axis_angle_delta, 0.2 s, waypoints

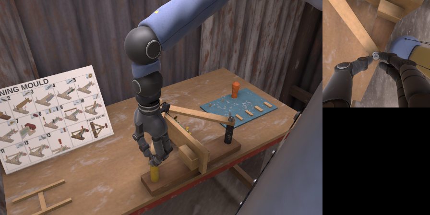R 575 -61 973, 0 1 -100, -98 -22 0, 17, tips 0 -21 177, 15 18 179, -15 18 178. Base. Camera 58 247 1593, 67 -45 -59, -58 -82 -3

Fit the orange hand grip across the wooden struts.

position: -0.3 -0.1 0.9; rotation: 0.00 0.01 1.00 14.5; gripper: 1.9; thumb: 0.0 0.0 -0.1; index: 0.0 0.4 -0.1; middle: 0.0 0.1 0.0
base: 0.0 0.0 0.0
